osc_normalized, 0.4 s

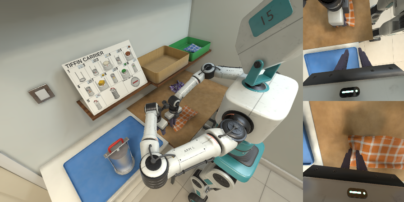R 415 86 13, 0 -3 -100, -12 -99 3, 18. L 377 264 155, 0 -25 -97, -100 0 0, 40. Base. Camera 30 641 900, 54 -49 -69, -70 -71 -5

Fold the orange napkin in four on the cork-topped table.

[-0.007, -0.032, -0.005, 0.000, 0.000, 0.000, 0.90, 0.000, 0.000, 0.000, 0.000, 0.000, 0.000, 0.38, 0.000, 0.000, 0.000]
